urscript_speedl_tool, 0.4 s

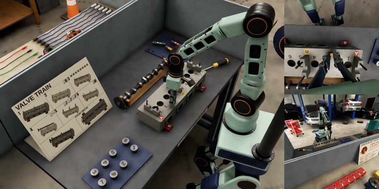R 150 1025 947, 1 100 -1, -34 0 -94, 13. Base. Camera 1140, 0 72 70, 100 0 0

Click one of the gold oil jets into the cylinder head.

speedl(in_tool([0.000, 0.000, 0.011, 0.00, 0.00, 0.00]), a=5)
rq_move(255)
set_base([0.000, 0.000, 0.000])
